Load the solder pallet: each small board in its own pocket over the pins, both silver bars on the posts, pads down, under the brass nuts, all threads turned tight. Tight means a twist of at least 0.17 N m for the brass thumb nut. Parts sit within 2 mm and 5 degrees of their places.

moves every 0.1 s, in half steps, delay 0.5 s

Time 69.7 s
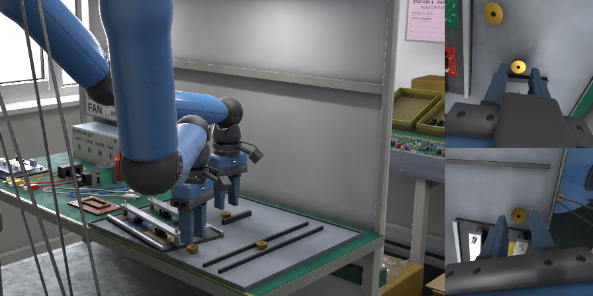C514 R481635589500600500447500415035e467572511 L500635643499600500576500565035e437552602

R500522500 L501520501
R500516500 L500514500
R500508500500500500485 L500508500501498499485
hold
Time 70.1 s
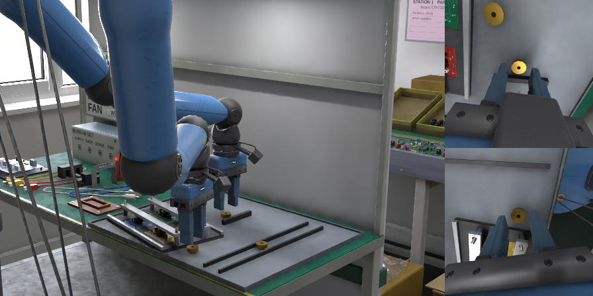C514 R481637589500600500447500415035e467572511 L500637643500600500576500565035e438551602

L499500499500500500500
hold
hold
hold
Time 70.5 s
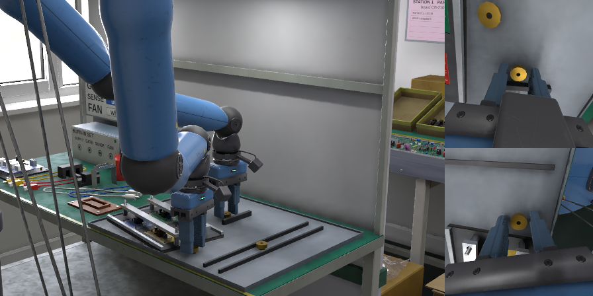C514 R481641589500600500447500415035e467572511 L500641643500600500576500565035e439549603

R499496501500498500495 L499498501
R500478503500486500500 L485482505500494500495
R502458507500468500500 L466466508500482500500
R505454515500440500500 L434462514500452500500
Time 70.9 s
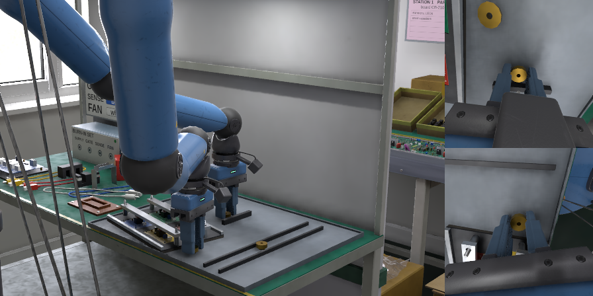C514 R481641589500600500447500415024e467572511 L500641643500600500576500565024e439550603

R507460522500416500500 L409464521500424500500
R509472526500404500500 L409472521499406499500
R509480526500400500500 L422478519499398501500
R510484528500400500500 L427482518499394501500
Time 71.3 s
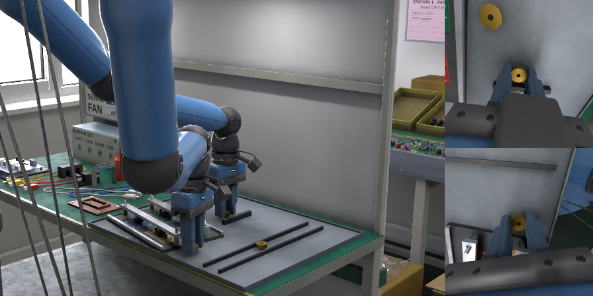C514 R481638590500600500454500411024e467572512 L498638644500600500573500568024e434554601

R512488529500402500500 L426482517500396500500
R513488533501404501500 L416482519500406500500
R513486536501412501500 L408482522499420501500
R512494535501436499500 L426494517499446501500
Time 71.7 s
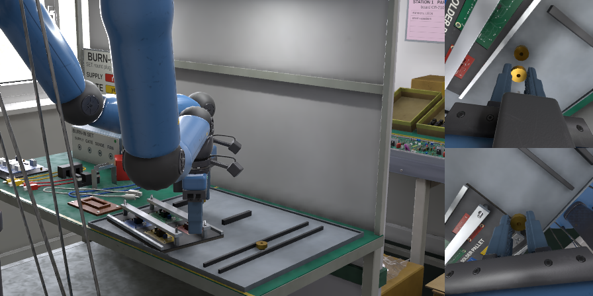C514 R483630595500600500526500403024e468571517 L478631649501600500513500599024e418564596

R509504529501460499500 L452508511500474503500
R505504515500480500500 L479508505501490501500
hold
L501500499
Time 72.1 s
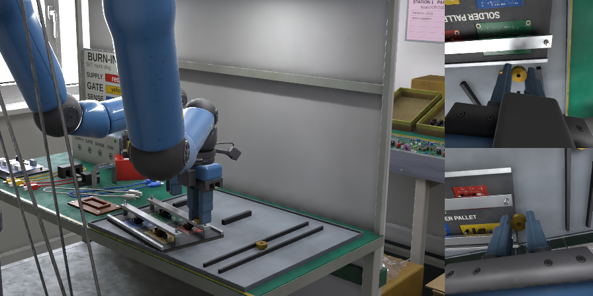C514 R486628602499600500579500438024e470568524 L463627652501600500450500587024e407568593

R501500499
hold
hold
R499502501 L500502500
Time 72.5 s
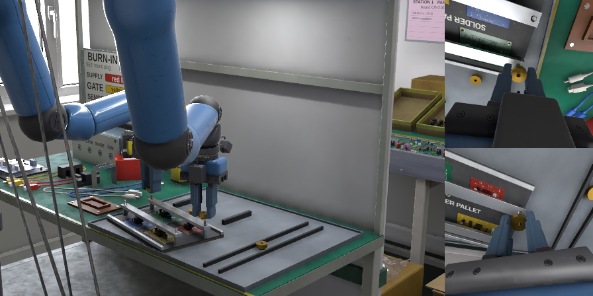C514 R487628607500600500592500461024e471566528 L454628655500600500434500575024e404569591

R500506500 L500504500
R501506499 L501506499
R501506499 L501506499
R500508500 L500506500
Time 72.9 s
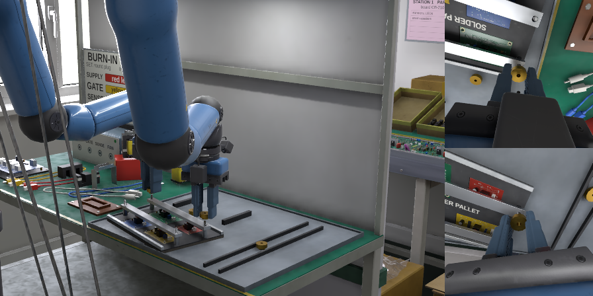C514 R488628607500600500592500461024e471566528 L454628654500600500434500575024e405569591

R500508500 L500508500
R500506500 L500508500
R500506500 L500506500
hold
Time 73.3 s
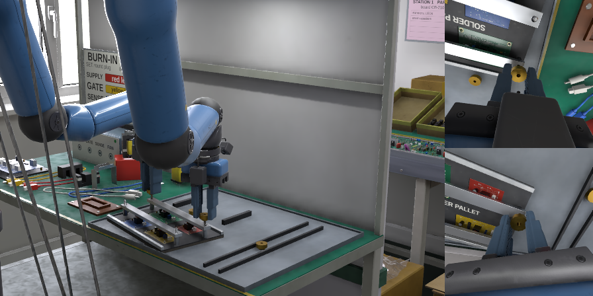C514 R488629607500600500592500461024e471566529 L454629654500600500434500575024e405569591

hold
R500502500500548500500 L499502499500550500500
R501502499500598500500 L499502499500598500500
R500502497500614500500 L499502499499614501500
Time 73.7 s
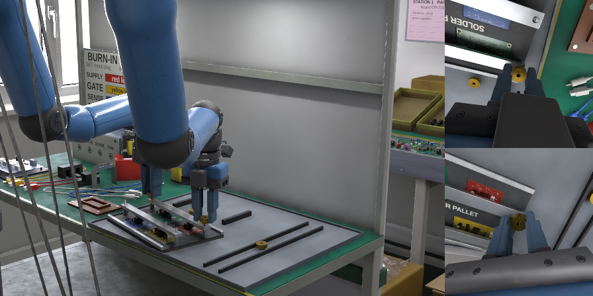C514 R488631607500600500592500461024e471566529 L454631655500600500434500575024e405569592

R500502497500616500500 L499502499500616500500
R500502497500616500500 L499502499500616500500
R500502497500616500500 L499502499500616500500
R500502497500616500500 L499502499501616501500
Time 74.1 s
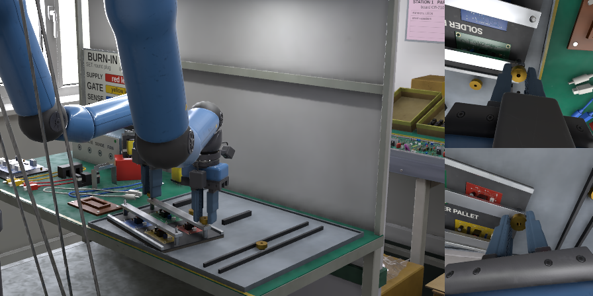C514 R488631607500600500579500439024e471566529 L454631654500600500456500590024e405569592

R498502496500616500500 L499502499501616501500
R498502496500616500500 L499502499500616500500
R498502496500616500500 L499502499500616500500
R498502496500616500500 L499502499500616500500
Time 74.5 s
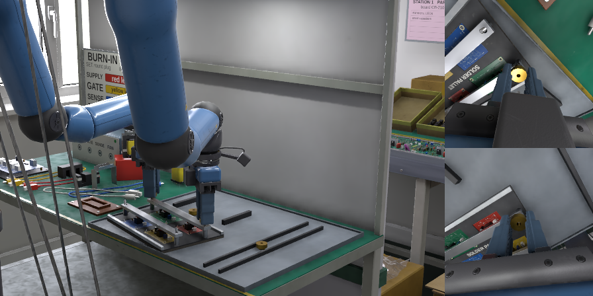C514 R488631607500600500503500400024e471566529 L454631654501600500541500591024e405569592

R497502497500616500500 L499502499500616500500
R497502497500616500500 L499502499500616500500
R497502497499616501500 L499502499500616500500
R497502497499616501500 L499502499500616500500
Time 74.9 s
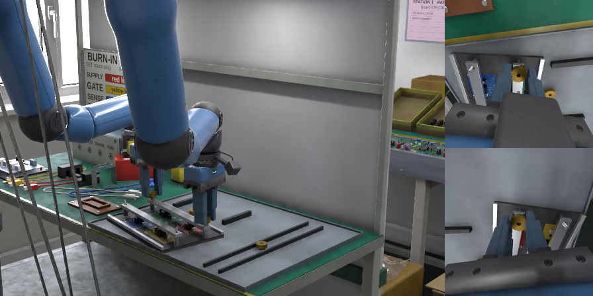C514 R488631607500600500425500434024e471567528 L454631654500600500597500525024e405569592

R497502497500616500500 L499502499500616500500
R496502499500616500500 L499502499500616500500
R496502499500616500500 L499502499500616500500
R496502499501616501500 L499502499500616500500
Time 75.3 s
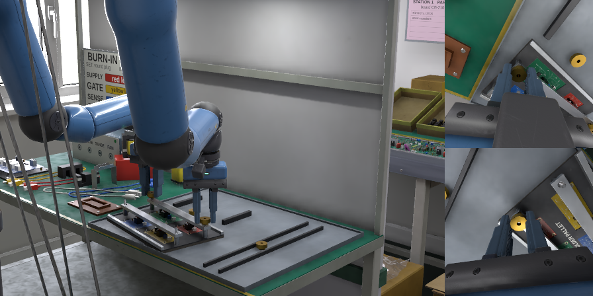C514 R488631607500600500401500517024e471566528 L454631654500600500581500441024e405569592

R497502500501616501500 L499502499501616499500
R497502500500616503500 L499502499501616499500
R497502500500616503500 L499502499500616500500
R497502500500616500500 L499502499500616500500
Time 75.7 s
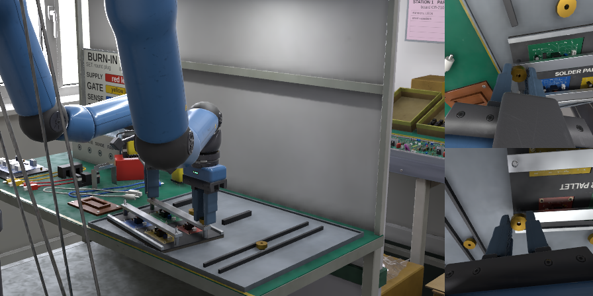C514 R488631607501600500451500587024e471566528 L454631654500600500505500400024e405569592

R499502501500616500500 L499502499500616500500
R500502500500616500500 L499502499500616500500
R500502500500608500510 L499504499500608500510
R500502500500566500500 L499504499500566500500
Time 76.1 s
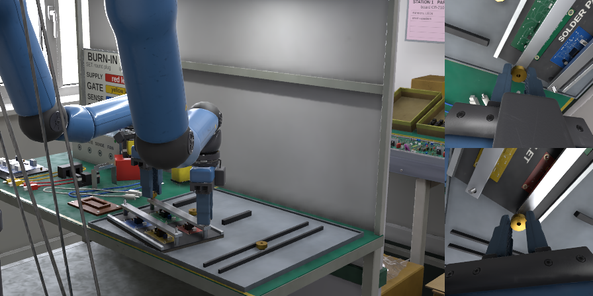C514 R488631607500600500537500593024e471566529 L454631654500600500426500433024e405569592

R500502500500522500500 L499504499500524500500
hold
hold
L501498501
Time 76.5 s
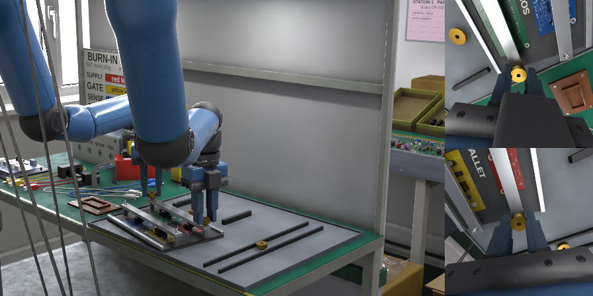C514 R488631607500600500595500531024e471566529 L454631655500600500401500514024e405569592

R499500501500492500500 L501498501500490500500
R499498499501452501500 L500498500500450500500
R499498499501406501500 L499498499500408500500
R499500499500388500500 L499500499500388500500
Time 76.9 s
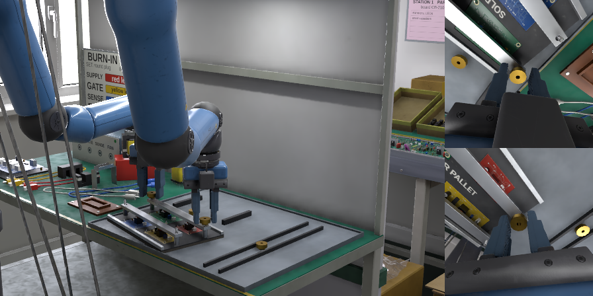C514 R488632607500600500599500512034e471566529 L454632654500600500406500533034e405569592

R499500499500384500500 L500500500500384500500
R499500499500384500500 L500500500500384500500
R500500500500384500500 L500500500500384500500
R500500500500384500500 L500500500500384500500
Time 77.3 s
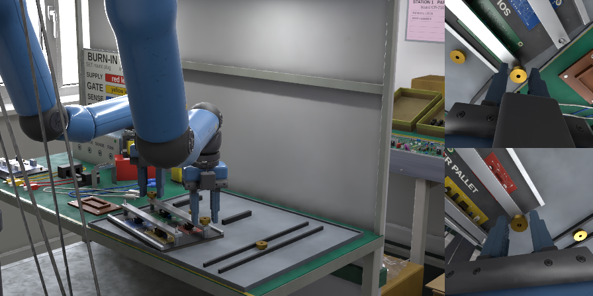C514 R488632607500600500593500537034e471566529 L454632654500600500400500507034e405569592

R500498500500384500500 L500498500500384500500
R500498497500384500500 L500498500500384500500
R500500497500384500500 L501500499500384500500
R501500499500384500500 L501500499500384500500
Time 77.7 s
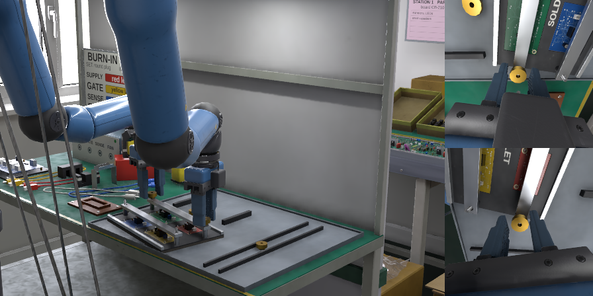C514 R487632606500600500530500595034e471566529 L454632654500600500431500428034e405569592

R500500500500384500500 L500500500500384500500
R500500500500384500500 L500500500499384499500
R500500500500386500500 L500500500499386499500
R500500500500386500500 L499498501500386500500
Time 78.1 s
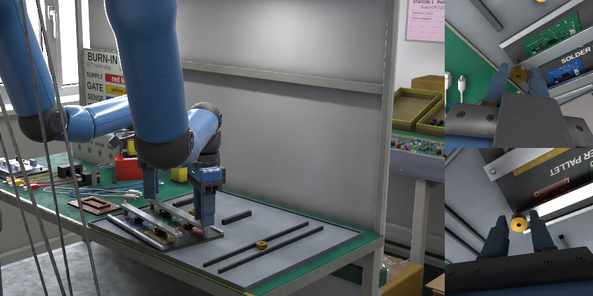C514 R487632606500600500445500584034e471567528 L454632655500600500512500401034e405569591

R500500500500384500500 L500498500500384500500
R501498501500384500500 L500500500500384500500
R501498501500384500500 L499500499500384500500
R500500500500384500500 L499500499500384500500
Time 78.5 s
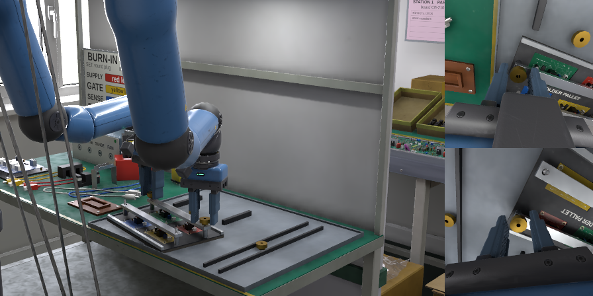C514 R487632606500600500401500510034e471567528 L454632654500600500585500447034e405569591

R500500500500384500500 L500500500499384499500
R500500500500384500500 L500498500499384499500
R500498500500384500500 L500498500500384500500
R499498499500384500500 L500500500500384500500
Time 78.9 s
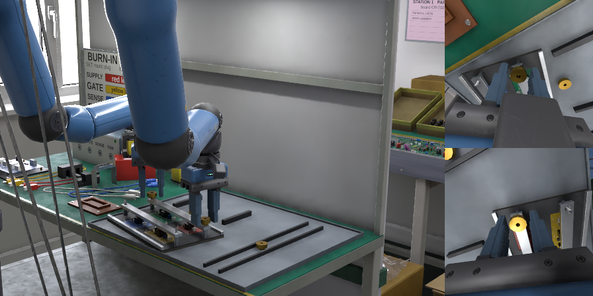C514 R488632607500600500429500430034e471566529 L454632655500600500595500531034e405569592

R499500499500384500500 L501500499500384500500
R500500500500384500500 L499500499500384500500
R500500500500392500486 L499500499500392500486
R500500500501434501500 L500500500500434500500
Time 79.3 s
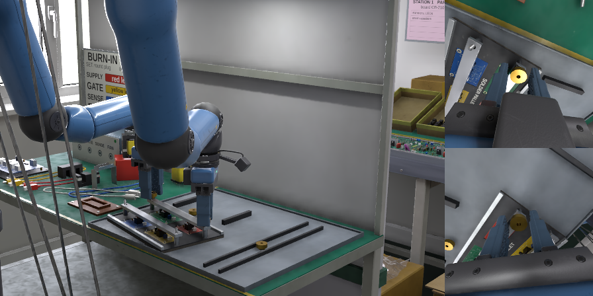C514 R488632607500600500509500400034e471566529 L454631655500600500535500594034e405569592

R499500499501476501500 L500498500500478500500
L500498500
hold
L500500500500500500500
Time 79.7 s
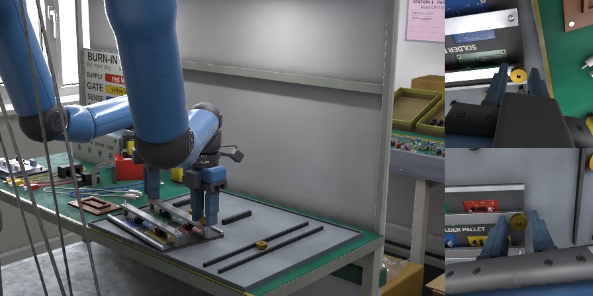C514 R488632607500600500583500444034e471566529 L454632654500600500451500587034e404569591

R500498500500502500495
L500500500500500500495
hold
hold
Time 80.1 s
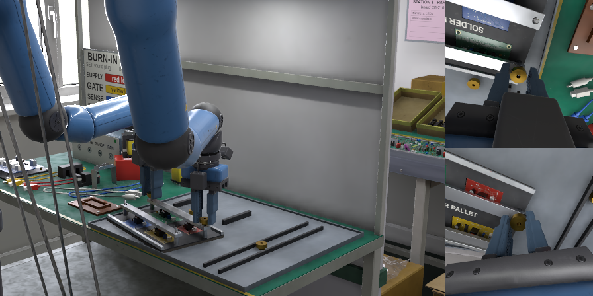C514 R488632606500600500592500461024e471566528 L454632654500600500435500576024e405569592

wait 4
R500498500500548500500 L500500500500550500500
R500498500500598500500 L500500500500598500500
R500498500500614500500 L500500500500614500500
R500498500499616499500 L500500500500616500500
R500498500500616500500 L500500500500616500500
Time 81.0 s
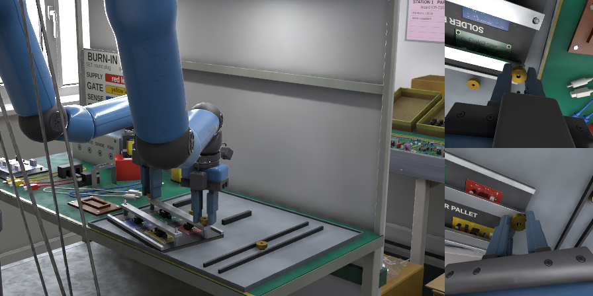C514 R488632606500600500592500461024e471566528 L454632654500600500435500576024e405569592

R500498500500616500500 L500500500500616500500
R500498500500616500500 L500500500500614500500
R500498500500616500500 L500500497500616500500
R500498500500616500500 L500500497500616500500
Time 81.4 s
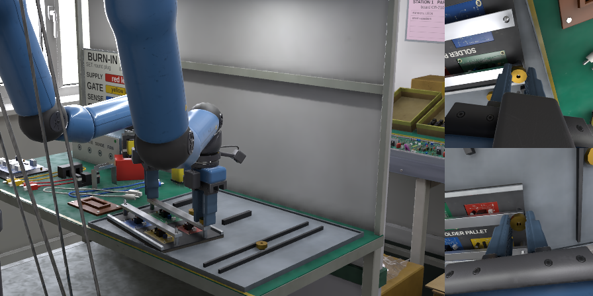C514 R487632607500600500545500411024e471566529 L454632655500600500499500600024e405569592

R500498500500616500500 L500500497500616500500
R500498497500616500500 L500500497500616500500
R500498497500616500500 L500500497500616500500
R500498500500616500500 L499500499500616500500
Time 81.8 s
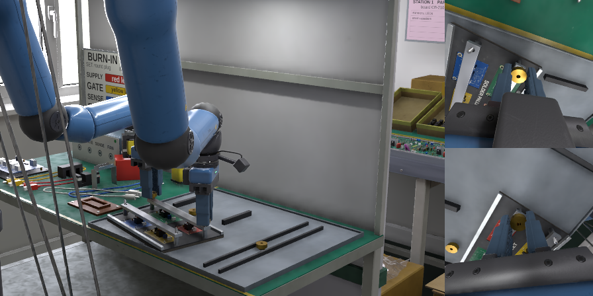C514 R487632607500600500450500414024e471566529 L454632655500600500583500555024e405569592

R500498500500616500500 L499500499500616500500
R499498499500614500500 L499500499500616500500
R499498499500616500500 L499500499500616500500
R499498499500616500500 L499500499500616500500
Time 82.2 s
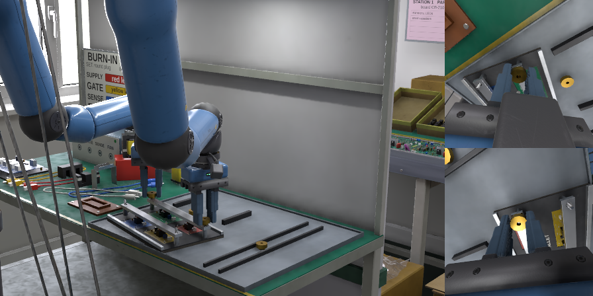C514 R488632607500600500404500474024e471566528 L454632655500600500598500481024e405569592

R499498499500616500500 L499500499500616500500
R499498499500616500500 L499500499500616500500
R499498499500616500500 L499500499500616500500
R497498500500616500500 L499500499500616500500
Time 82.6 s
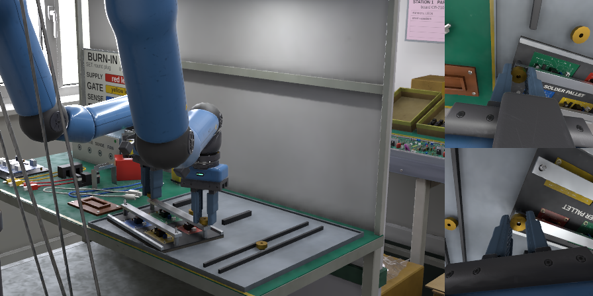C514 R488632607500600500418500558024e471566529 L454632655500600500547500412024e405569592

R497498500500616500500 L499500499500616500500
R499498501500616500500 L499500499500616500500
R499498501500616500500 L499500499500616500500
R499498501501614499500 L500500500500616500500
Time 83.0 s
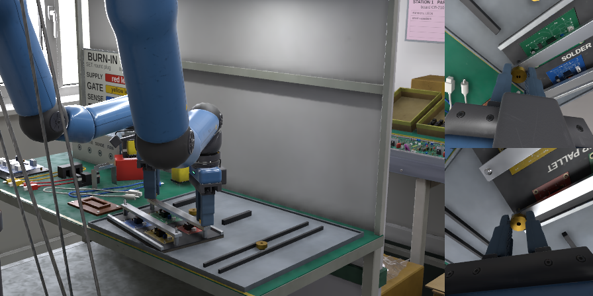C514 R488632607500600500493500600024e471566529 L454632654500600500462500408024e405569592

R499498501501606499510 L500500500500606500510
R499498501500568500500 L500500500500566500500
L500500500500524500500
hold
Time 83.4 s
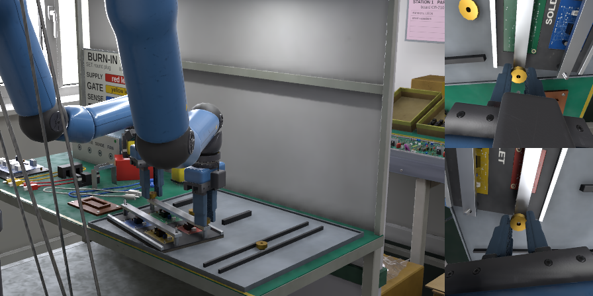C514 R488632606500600500573500568024e471566529 L454632654500600500404500471024e405569592

hold
L500500500
R501500499500492500500 L500500500500490500500
R500500500500452500500 L500498500500450500500
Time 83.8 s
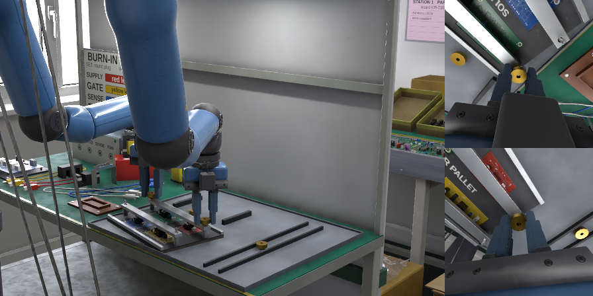C514 R488632606500600500599500512030e471566529 L454632654500600500405500533024e405569592

R500500500500408500500 L500498500500408500500
R500500500500388500500 L500500500500388500500
R499500499500384500500 L500500500500384500500
R499500499500384500500 L500498500500384500500
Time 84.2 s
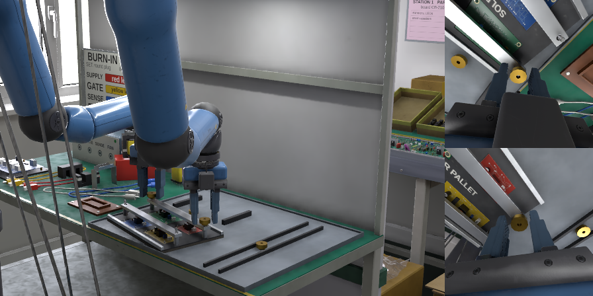C514 R487632607500600500599500513034e471566529 L454632654500600500405500532034e405569592

R500498500500384500500 L500498500500384500500
R500498500500384500500 L499500499500384500500
R500500500500384500500 L499500499500384500500
R500500500500384500500 L500500500500384500500
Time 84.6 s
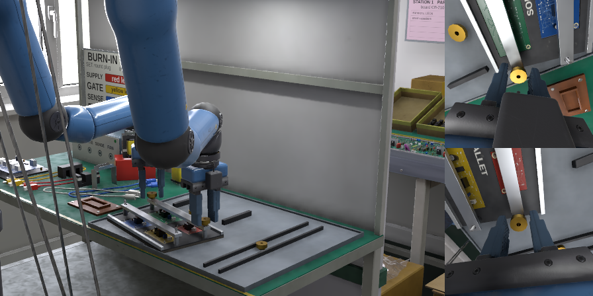C514 R488632607500600500568500573034e471566529 L454632654500600500407500464034e405569592

R500500500500384500500 L500500500500384500500
R500498500500384500500 L500500500500384500500
R501498499499384501500 L500498500500384500500
R501500499500384500500 L500498500500384500500
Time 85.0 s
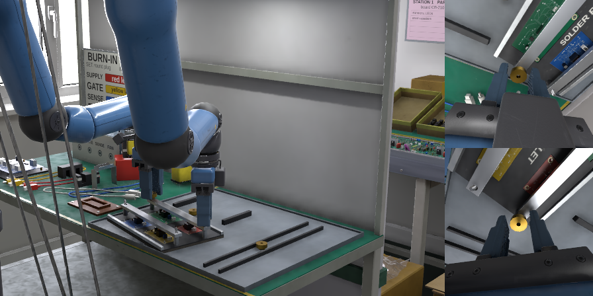C514 R487632607500600500486500599034e471566529 L454632654500600500469500405034e405569591

R500500500500384500500 L500500500500384500500
R499500499500384500500 L500500500500386500500
R500498500500386500500 L500498500500386500500
R500500500500386500500 L500498500499384499500
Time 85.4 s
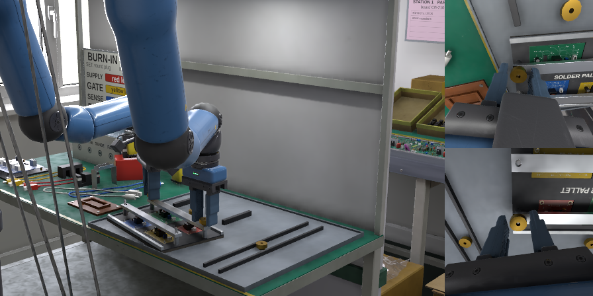C514 R487632607500600500414500552034e471566529 L454632654500600500554500416034e405569592

R500500500500384500500 L500500500500384500500
R499500499500384500500 L499500499500384500500
R500498500501384499500 L499500499501384499500
R500498500501384499500 L500500500500384500500
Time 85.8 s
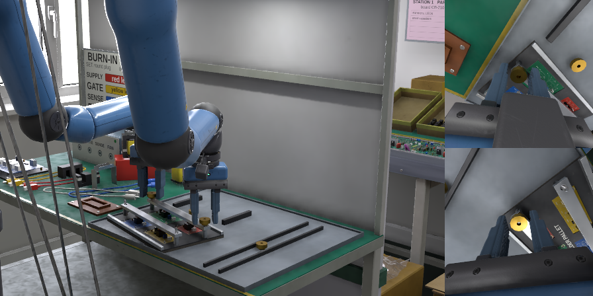C514 R488632607500600500406500467034e471566529 L454632654500600500599500488034e405569592

R499500499500384500500 L500498500500384500500
R500500500500384500500 L500498500500384500500
R500500500500384500500 L500500500500384500500
R500500500500384500500 L500500500500384500500
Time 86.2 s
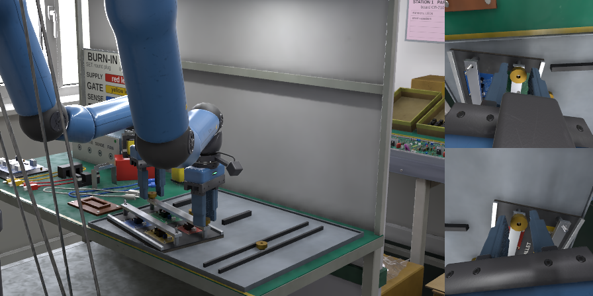C514 R488632607500600500466500406034e471566529 L454632654500600500572500569034e405569591

R500500500500392500486 L500500500500392500486
R500498500500434500500 L500500497500434500500
R500498500500478500500 L500498500500478500500
L500498500
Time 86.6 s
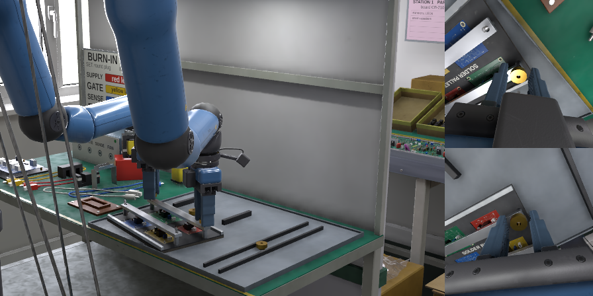C514 R488632607500600500552500414034e471566529 L454632654500600500492500600034e405569592

L500500500
R500500500500500500495
hold
L499500499500500500495
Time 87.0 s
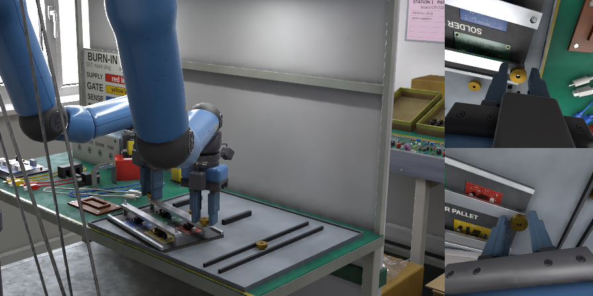C514 R488632607500600500592500461024e471566529 L454632654500600500435500576034e405569592

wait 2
R500500500500550500500 L499500499500550500500
R500500500500598500500 L499500499500598500500
R500500500500614500500 L500500500500614500500
R500500500500616500500 L500500500500616500500
R500500500500616500500 L500500500500616500500
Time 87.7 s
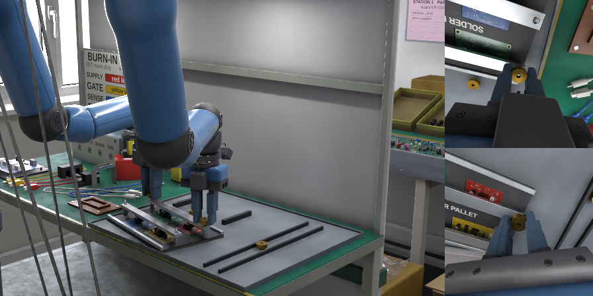C514 R488632607500600500592500461024e471566529 L454632654500600500435500576024e405569592

R500500500500616500500 L500500500500616500500
R500500500500616500500 L500500500500616500500
R500500500500616500500 L499502499500616500500
R500500500500616500500 L500502500500616500500
